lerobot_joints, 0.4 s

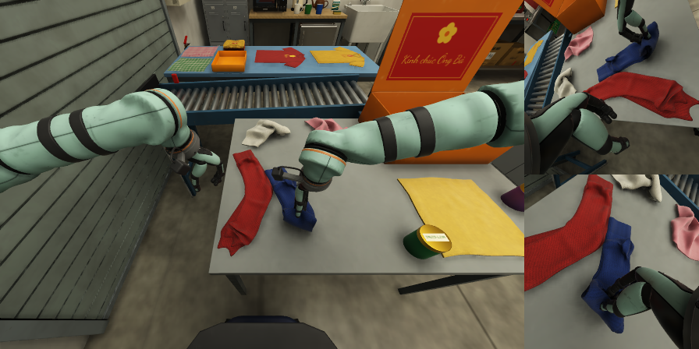R joints 118 56 -105 119 -107 74 -104, 430 -94 61, -52 12 -85, 83 -19 -53, 1, tips 13 33 105, 18 47 106, 1 46 105. L joints 86 64 -59 116 115 -97 56, 475 140 121, -24 24 -94, -66 67 34, 36, tips 13 -15 105, 18 -63 105, 4 -64 105. Torso joints 151. Base. Head 0 36. Camera 211 0 476, 64 0 -77, 0 -100 0
{"right_j1.pos": 117.9, "right_j2.pos": 56.0, "right_j3.pos": -105.3, "right_j4.pos": 118.8, "right_j5.pos": -107.3, "right_j6.pos": 74.2, "right_j7.pos": -103.7, "right_grip.pos": 1, "right_thumb_x.pos": 13.3, "right_thumb_y.pos": 33.3, "right_thumb_z.pos": 104.8, "right_index_x.pos": 18.0, "right_index_y.pos": 47.1, "right_index_z.pos": 105.6, "right_middle_x.pos": 0.6, "right_middle_y.pos": 45.8, "right_middle_z.pos": 104.6, "left_j1.pos": 86.5, "left_j2.pos": 64.5, "left_j3.pos": -58.5, "left_j4.pos": 116.5, "left_j5.pos": 115.0, "left_j6.pos": -96.6, "left_j7.pos": 55.6, "left_grip.pos": 44, "left_thumb_x.pos": 13.1, "left_thumb_y.pos": -15.3, "left_thumb_z.pos": 104.6, "left_index_x.pos": 17.6, "left_index_y.pos": -63.2, "left_index_z.pos": 105.1, "left_middle_x.pos": 3.8, "left_middle_y.pos": -63.7, "left_middle_z.pos": 104.8, "t1.pos": 150.9, "forward.pos": 0.0, "left.pos": 0.0, "turn_left.pos": 0.0, "pan.pos": 0.1, "tilt.pos": 35.6}

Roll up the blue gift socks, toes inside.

{"right_j1.pos": 117.6, "right_j2.pos": 56.4, "right_j3.pos": -105.1, "right_j4.pos": 118.0, "right_j5.pos": -106.0, "right_j6.pos": 74.2, "right_j7.pos": -105.6, "right_grip.pos": 0, "right_thumb_x.pos": 19.0, "right_thumb_y.pos": 71.6, "right_thumb_z.pos": 79.4, "right_index_x.pos": 15.9, "right_index_y.pos": 20.7, "right_index_z.pos": 90.4, "right_middle_x.pos": 4.4, "right_middle_y.pos": 33.2, "right_middle_z.pos": 97.9, "left_j1.pos": 86.5, "left_j2.pos": 64.5, "left_j3.pos": -58.5, "left_j4.pos": 116.5, "left_j5.pos": 115.0, "left_j6.pos": -96.6, "left_j7.pos": 55.6, "left_grip.pos": 45, "left_thumb_x.pos": 13.1, "left_thumb_y.pos": -14.8, "left_thumb_z.pos": 104.2, "left_index_x.pos": 17.6, "left_index_y.pos": -63.6, "left_index_z.pos": 105.4, "left_middle_x.pos": 3.2, "left_middle_y.pos": -63.6, "left_middle_z.pos": 105.3, "t1.pos": 150.9, "forward.pos": 0.0, "left.pos": 0.0, "turn_left.pos": 0.0, "pan.pos": 0.1, "tilt.pos": 35.6}
